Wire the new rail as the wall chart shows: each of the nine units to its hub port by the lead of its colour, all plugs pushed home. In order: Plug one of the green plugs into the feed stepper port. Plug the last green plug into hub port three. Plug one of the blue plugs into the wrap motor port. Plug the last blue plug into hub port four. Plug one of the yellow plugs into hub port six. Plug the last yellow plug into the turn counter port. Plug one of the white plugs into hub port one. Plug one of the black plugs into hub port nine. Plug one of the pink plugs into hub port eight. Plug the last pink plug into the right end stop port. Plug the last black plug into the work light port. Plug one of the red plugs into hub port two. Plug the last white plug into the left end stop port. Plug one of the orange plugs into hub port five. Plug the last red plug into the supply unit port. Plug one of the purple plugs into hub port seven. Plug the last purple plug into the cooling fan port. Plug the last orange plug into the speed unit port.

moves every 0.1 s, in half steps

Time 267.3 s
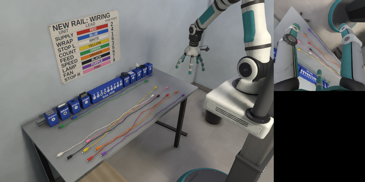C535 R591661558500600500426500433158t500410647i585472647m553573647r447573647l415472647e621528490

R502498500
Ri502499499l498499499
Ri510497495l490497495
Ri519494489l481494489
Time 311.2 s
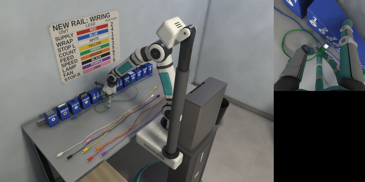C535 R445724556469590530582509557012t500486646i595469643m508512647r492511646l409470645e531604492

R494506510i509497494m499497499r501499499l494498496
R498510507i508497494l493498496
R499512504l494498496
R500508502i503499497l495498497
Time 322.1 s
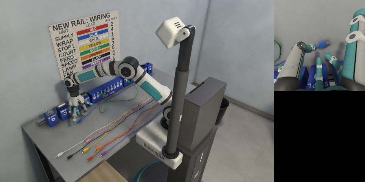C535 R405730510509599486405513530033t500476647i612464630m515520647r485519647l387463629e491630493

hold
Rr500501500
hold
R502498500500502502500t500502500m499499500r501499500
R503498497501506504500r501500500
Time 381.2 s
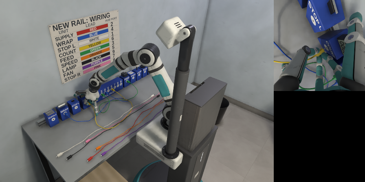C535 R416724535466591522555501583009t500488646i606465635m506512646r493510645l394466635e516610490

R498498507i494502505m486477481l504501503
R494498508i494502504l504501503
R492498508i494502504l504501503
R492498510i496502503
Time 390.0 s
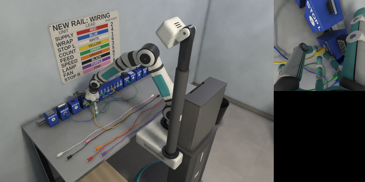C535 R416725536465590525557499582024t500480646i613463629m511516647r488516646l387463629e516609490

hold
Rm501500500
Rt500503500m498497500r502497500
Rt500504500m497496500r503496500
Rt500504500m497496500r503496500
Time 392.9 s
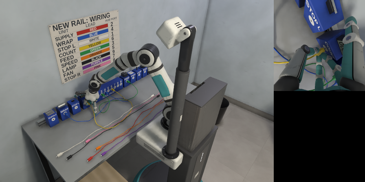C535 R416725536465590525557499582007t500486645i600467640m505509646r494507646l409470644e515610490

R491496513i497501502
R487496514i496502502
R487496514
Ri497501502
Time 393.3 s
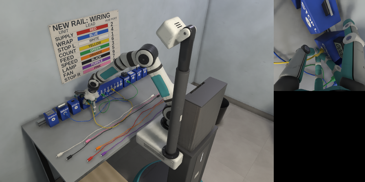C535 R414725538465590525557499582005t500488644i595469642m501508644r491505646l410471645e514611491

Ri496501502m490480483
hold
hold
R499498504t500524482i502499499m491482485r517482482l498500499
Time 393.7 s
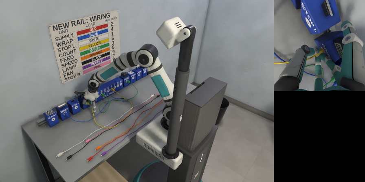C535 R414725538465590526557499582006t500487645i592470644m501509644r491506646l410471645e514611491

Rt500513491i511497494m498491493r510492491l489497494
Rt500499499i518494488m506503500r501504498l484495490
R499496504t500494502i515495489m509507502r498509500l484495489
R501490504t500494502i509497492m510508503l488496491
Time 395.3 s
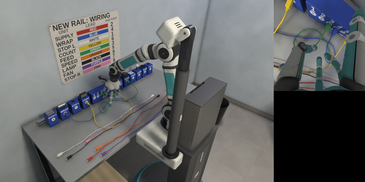C535 R458713549480596521594513531030t500477647i612463630m513519647r486518646l388464630e540601485

R622502544487556497500
R622506544486556495500l498499498
R620508545488558495500
R620510545490558494500
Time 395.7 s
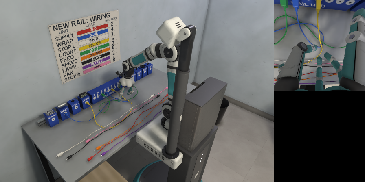C535 R481714557489598518599512493030t500477647i612463630m513519647r486518646l388464630e547600483

R620510545492556494500l500500499
R620514545494558493500
R618516545496558493500
R609520543496552493500
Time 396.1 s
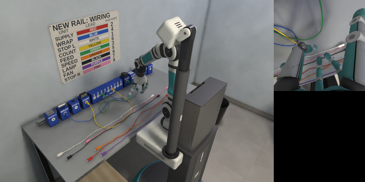C535 R510718568501599514584507447030t500477647i612463630m513519647r486518646l391465633e550599484

R598522538498546492500l498499498
R582524531500540492500l498499498
R566524525501532494500
R546526520501522496500l496499496
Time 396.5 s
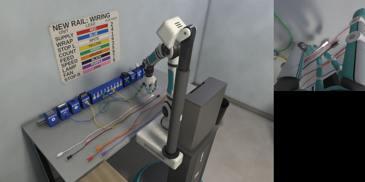C535 R527723574508599511567503426030t500477647i612463630m513519647r486518646l392465633e550600490

R528526512501514496500
R514516505l497499498
hold
Rl496499496
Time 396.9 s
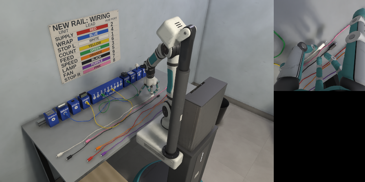C535 R530726575510599511564502423030t500477647i612463630m513519647r486518646l390464632e549601493

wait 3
R500500500
hold
R500500500
hold
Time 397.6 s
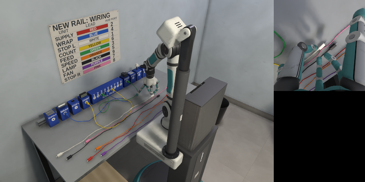C535 R529727575510599511564502423030t500477647i612463630m513519647r486518646l387463629e549601493

hold
R491508490t500502500i501500499m499498500r501499500
R485518479t500501500m500499500r501500500
R484526477502498501500t500504498i500501500m498496498r502497499l502501502
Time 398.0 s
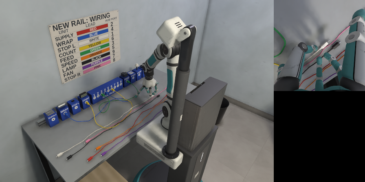C535 R527729573510599512564502423028t500478647i611464631m513518647r487518646l387463629e548601493

R487528482t500501500i502500498m499499500r501499500l500499500
R493528489t500501500i502499498m499499500l500499500
R499524496t500503499i502499498m498498499r502498499l502500502
R501516498498500500500t500501500i503499497m500499500r500499500l500501500
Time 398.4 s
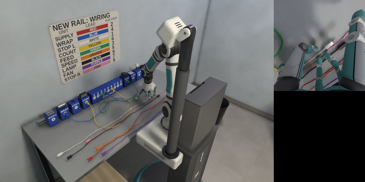C535 R525735571510599513564503424024t500480646i610464632m512516646r488516646l388463629e547602496

R502508500t500501499i502499498m499499499r501499499
R505504505t500504498i500500499m498497498r502497498l501501501
R510502508t500499500i502499498m500501500r500501500l498499498
R514500505t500502500i501499499m499498500r501499500l498499498
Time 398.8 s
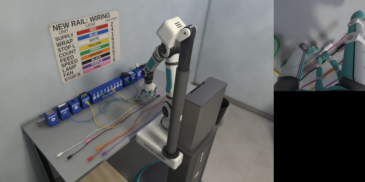C535 R527736572510599512564503424020t500482645i609464632m510515645r489514645l390464632e546602498

R515498503t500504498i499500500m497497498r502497498l501500501
R516500506t500507497i495502504m496495497r504495498l505501504
R517500512i494502505r503496498l507502505
R516498515t500502499i494502505m499498499l507502505
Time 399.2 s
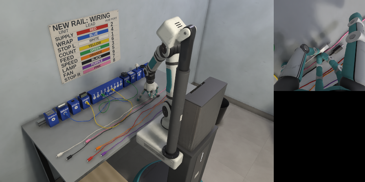C535 R530736574509599512564503424009t500488642i605466636m507511643r492510643l394465635e547602498

R513498511t500493504i507498494m504505504r496505504l494498495
R510500506l491497492
Rt500493504r497505503l491497491
Rr498505502l497499497
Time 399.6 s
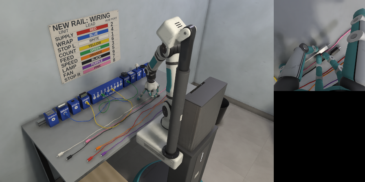C535 R531736575509599512564503424019t500481646i612464630m510514646r490512645l388463630e548603499

Rt500501500m500500501r500503502l499500499
R502502500t500506500m498497501r502500502
hold
R502504500t500505500m497496500r503499501
R500506500502500500500t500506500m496495500r503498501
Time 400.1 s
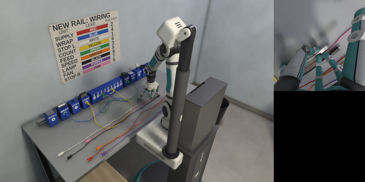C535 R531736575510599512564503424014t500486647i613463629m509513647r490511646l389464631e548603499

Rm496494499r504498500
R500506502t500503499m497496498r502500500
Rt500508496i498501502m494492495r505496497l499500499
Rt500512493i494502505m492489493r507493495l503501502
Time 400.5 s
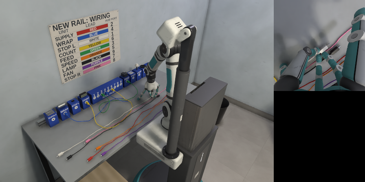C535 R531736575510599512564503423010t500489647i613464629m509512648r491509647l390464632e548602499

Rt500512493m491488493r508492495l506502505
Ri494502505l506502505
Rt500505497i494502505m493490494r503497498l504501503
Ri494502505m493490494
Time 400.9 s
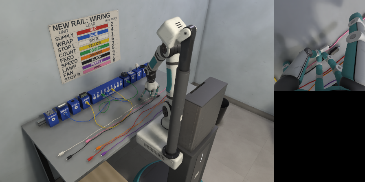C535 R531736575510599512564503424000t500495644i605466635m508511648r496505644l396466637e548602499

R500508500t500505497i494502504l503501502
Ri494502504r503496497l503501502
Ri494502504l503501502
Ri493502504m492490493
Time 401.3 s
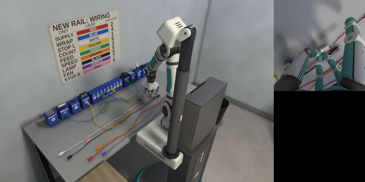C535 R531736575509599512564503424001t500495644i598468641m508511648r495506645l398467638e548602499

R500502502
R500492502
R500480500i497501501
R500468498t500504497i497501501m494493495r504497497
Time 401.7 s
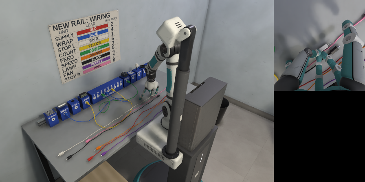C535 R531734575509599512564503424000t500495644i593470643m506508646r494505645l402468641e548602497

R500460500t500504498i497501501m495494496
R502460500t500497503i522493485m499500501r500502502l484495487
R502476500t500500503m497497502r502500502
R502492500t500502501m495496502r503499501
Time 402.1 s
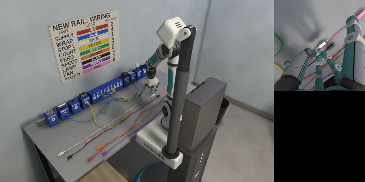C535 R531726575510599513564503424002t500493647i607465635m507507648r493507647l395466636e550601492

Rt500503500m495495501r505496502
Rt500500499r506494500l498499498
Rt500495500m499501499r501501501l498499498
Rt500486501m504508499r495510500
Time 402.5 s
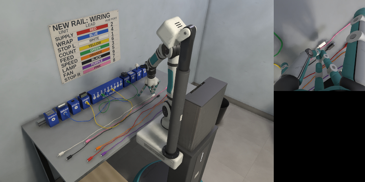C535 R531726575510599512564503424000t500492647i613464629m507505651r494505650l392465633e550601492

Rt500485500m507514498r492515499l496499496
Rt500489499m507512496
Rm506510497r495507497
Rm503505498
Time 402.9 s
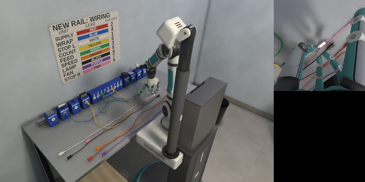C535 R531726575510599512564503424027t500478647i613464629m512516647r487518648l391465633e550601492

Rm501502499
hold
R500500500498502500500t500502500m498498500r502498500
R496504499497506503500t500502499m499498499r501499499
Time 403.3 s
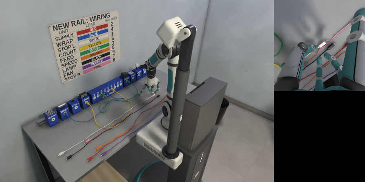C535 R531727575510599511563503423028t500478646i613464629m513518647r487518646l391465633e550601492

R490508500493510506500t500500501m500499500r501500500
R487514499492516508500t500502500m499499500r501499500
R486518501492518508500t500503499i499500500m498498499r501498499
R488522501492516508500t500501500i500500499m500501500r499500500
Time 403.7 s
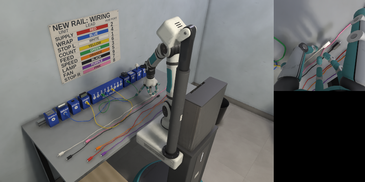C535 R528730575506600505555501417025t500480646i612464630m512516646r488517646l391465633e548602497

R489524498494512508500i500500499m501500500r499500500
R494526499497506505500t500503499i500500501m499498499r502498499l497499497
R498524499t500508496i498500502m496495497r504495497l500500499
R500518500500502500500t500509495i495502504m495493496r505494496l503501503
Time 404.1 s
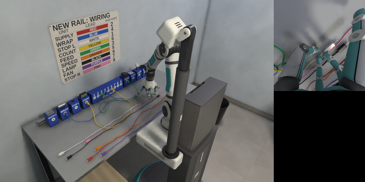C535 R526736575503600502550500413016t500485644i611464630m510513644r490514644l393465635e547604502

R502508501t500497502i501500499m501501502r499501502l495498495
R507504504t500496502i502499498m502503502r498503502l494498494
R513502503t500500501i499500501m500501501r500501501l496499497
R522502497t500497501i502499499m501502501r499504502l497499497
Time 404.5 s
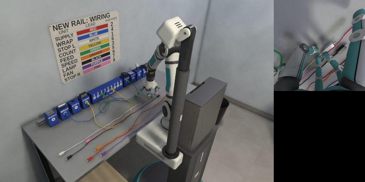C535 R527736576503600502550500413019t500483645i611464630m510514645r487512644l389464631e547604504

R525502494r501505503
R525502500r501507504
R522502507t500499501
R521504511m502501501r503508503
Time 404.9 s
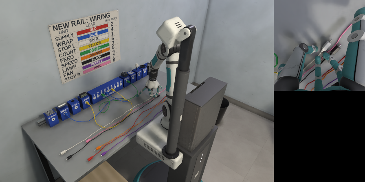C535 R532736576502600502549500413023t500480647i613463629m511515646r484512646l388464629e548604503

R517506510t500502501m500499501r505504502
R512506507t500505500m498497501r505504501
Rt500506500m497496500r506503500
Rt500506499m496495499
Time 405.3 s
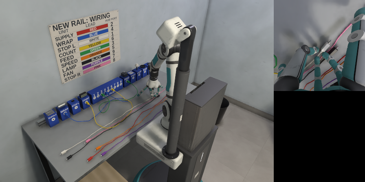C535 R533736577502600501549500413019t500486647i613463629m509513647r481513647l388464629e549604504

Rt500506500m496495500
R504508501t500505500m497496500r507504500
Rt500505500m497495500
Rt500506500m500500499
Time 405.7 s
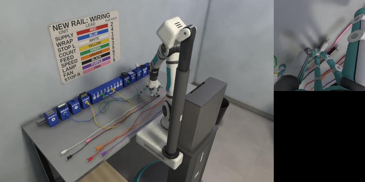C535 R533736577502600501549500413013t500491647i613463629m506509647r481513646l388464629e549604504

Rr506504500
Rt500502499m498498499r507504500
Rt500504497i498501501m496494498r509501499l501500501
Rt500505496i496501504m495492497r510499499l504501504
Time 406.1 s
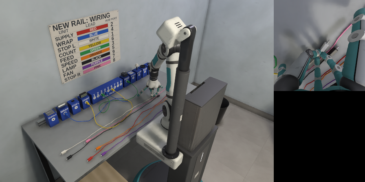C535 R533736577502600501549500413010t500495646i611464630m506508647r481514646l388464630e549604504

Ri494502505l505502504
R506508501i494502505l506502505
Ri496501503l506502505
Rt500503498i500501500m496494496r510500498l505502504
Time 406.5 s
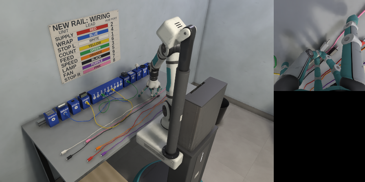C535 R533736577502600501549500413007t500497645i602467638m505507647r481513646l395466635e549604504

Rt500504498i502500499r510499498l506502504
Rt500505497i501500499m495493495r511499497l506502504
R504506501t500506496i500499500r511498497l507502504
R504500501t500507496i498500501m494492495l507502504
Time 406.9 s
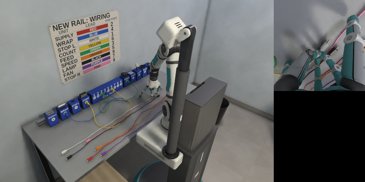C535 R533736577502600501550500413004t500497645i603467638m504506646r484512645l402468640e549604504

R504490501i496501503m495493495l507502504
R504476499t500505497l506502503
R502464500t500496502i501500499m500499500r497505503l499500500
R500458500t500500502i513496489m497495502r499503503l480494486
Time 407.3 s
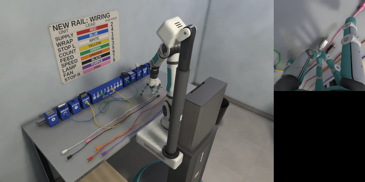C535 R534730578503600502550500413004t500495646i600467640m505508648r490513645l406470642e550603501

R502464500t500502502i513496489m496494501r500501503
R502480500t500505501m497495500r502498501
Rt500501499r503496500l495498495
R500498500m497496498r503496500
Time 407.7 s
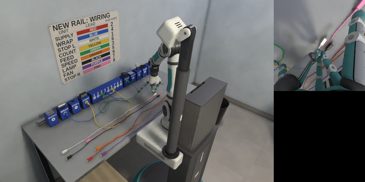C535 R534727578503600502550500413003t500495649i610464632m505507651r491513647l388464630e550602498

Rr503496500
R502500501500496500500t500497498i503499497m500500496r503495499
R507504504500488500500t500493499m501502495r501499499
R508508506499484502500t500490500m505509498r499503499
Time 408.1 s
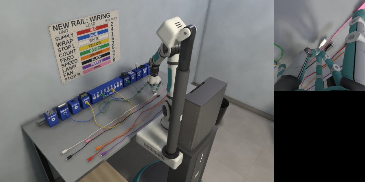C535 R535727578502600502555500416004t500489647i611464631m505505647r492509647l388464629e550602498

R508508508499482502500t500490500m506511499r496506500
R508508508498480500500t500492499m506510500r496506500
R508508508500480500500t500496499
R508508508500482502500
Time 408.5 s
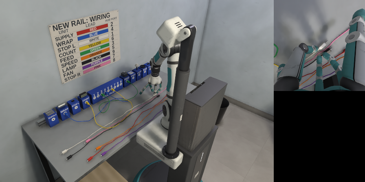C535 R536729580501600501566500425023t500480646i611464631m511516647r489515647l388464629e550603501

R510506506499482502500
R510506506499482502500
R508506508500480500500
R506510507500484500500
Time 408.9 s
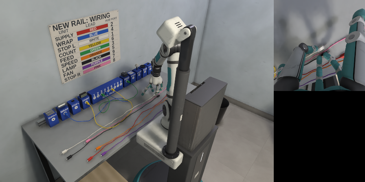C535 R538731582500600500575500434024t500480646i611464631m512516647r488516647l388464629e551604504

R503518503
R502520500
R501516498
R500510500
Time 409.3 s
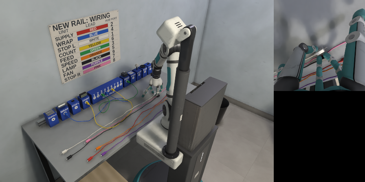C535 R538735582500600500577500437024t500480646i611464631m512516647r488516647l388464629e550605507

R498504500
R493500504
R486500510
R481500513
